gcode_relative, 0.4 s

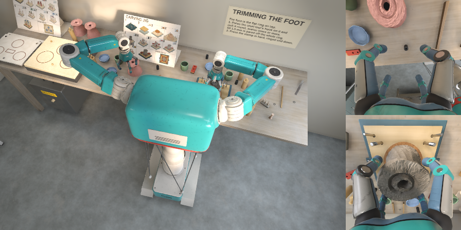R 375 -181 137, 1 1 -100, 75 66 1, 105, tips 0 -62 124, 57 0 123, 0 57 123, -63 0 123. L 356 376 187, 0 1 -100, 58 -82 -1, 90, tips 0 52 123, 51 0 123, 0 -52 123, -52 0 123. Base. Camera -571 -129 1256, 50 11 -86, 22 -98 0

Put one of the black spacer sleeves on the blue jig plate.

T1 G91 G1 X0.3 Y0.1 Z0.5 A0.0 B0.0 C0.0 S120.3
T1 M100 (thumb) 0.0 -2.2 -0.5
T1 M100 (index) 3.3 0.0 0.0
T1 M100 (middle) 0.0 3.0 0.5
T1 M100 (ring) 1.0 0.0 0.0
T2 G91 G1 X0.0 Y0.0 Z0.0 A0.0 B0.0 C0.0 S90.5
